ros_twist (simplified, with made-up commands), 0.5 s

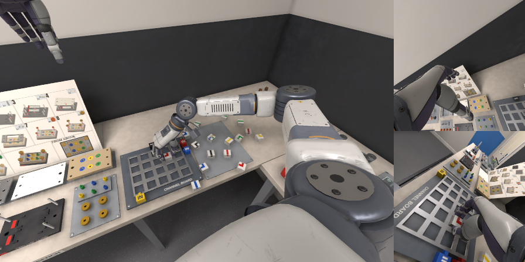R 495 -190 895, 0 0 -100, 23 97 0, 25, tips 15 27 125, 24 67 126, 6 66 126, -10 42 57, -22 41 53. L 624 -30 1295, 0 0 -100, -100 0 0, 96, tips 15 12 123, 21 -106 124, 4 -106 125, -13 -107 122, -28 -104 102. Base. Camera 114 -49 1429, 56 -42 -71, -61 -79 0

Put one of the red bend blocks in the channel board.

right_twist: {linear: {x: 0.000, y: 0.000, z: 0.000}, angular: {x: 0.00, y: 0.00, z: 0.00}}
right_gripper: {position: 0.032}
right_thumb: {thumb_x: 0.000, thumb_y: -0.015, thumb_z: 0.001}
right_index: {index_x: 0.000, index_y: 0.010, index_z: 0.001}
right_middle: {middle_x: 0.000, middle_y: 0.011, middle_z: 0.001}
right_ring: {ring_x: 0.000, ring_y: 0.000, ring_z: 0.004}
right_little: {little_x: -0.001, little_y: 0.001, little_z: 0.003}
left_twist: {linear: {x: 0.000, y: 0.000, z: 0.000}, angular: {x: 0.00, y: 0.00, z: 0.00}}
left_gripper: {position: 0.096}
left_thumb: {thumb_x: 0.000, thumb_y: 0.000, thumb_z: 0.000}
left_index: {index_x: 0.000, index_y: 0.000, index_z: 0.000}
left_middle: {middle_x: 0.000, middle_y: 0.000, middle_z: 0.000}
left_ring: {ring_x: 0.000, ring_y: 0.000, ring_z: 0.000}
left_little: {little_x: 0.000, little_y: 0.000, little_z: 0.000}
cmd_vel: {linear: {x: 0.000, y: 0.000}, angular: {z: 0.000}}
